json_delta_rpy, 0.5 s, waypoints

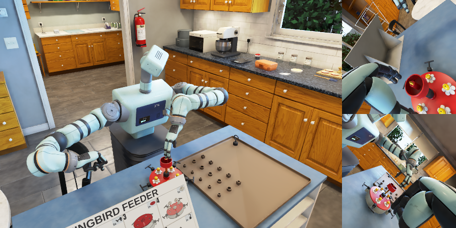R 483 -409 199, -1 43 -91, -1 90 43, 0, tips 18 37 68, 14 40 105, 5 37 63. L 504 -119 171, 2 0 -100, -58 82 -1, 68, tips 13 2 104, 20 -79 105, 6 -79 106. Base. Camera 1172 -576 752, -74 50 -45, 57 82 -1

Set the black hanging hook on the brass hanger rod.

{"right": {"position": {"x": 0.2, "y": 1.2, "z": 0.3}, "rotation": {"roll": -0.1, "pitch": 0.0, "yaw": 0.0}, "thumb": {"thumb_x": 0.6, "thumb_y": 0.0, "thumb_z": -0.3}, "index": {"index_x": -0.5, "index_y": -0.1, "index_z": -0.4}, "middle": {"middle_x": 0.0, "middle_y": 0.0, "middle_z": -0.1}}, "left": {"position": {"x": -12.1, "y": 198.7, "z": 9.5}, "rotation": {"roll": 0.0, "pitch": 0.7, "yaw": 29.5}, "grip": 0.88, "thumb": {"thumb_x": 0.0, "thumb_y": 0.5, "thumb_z": -0.1}, "index": {"index_x": -0.1, "index_y": -1.5, "index_z": -0.1}, "middle": {"middle_x": -0.1, "middle_y": -1.8, "middle_z": -0.1}}, "base": {"forward": 0.1, "left": 0.0, "turn_left": 0.0}}
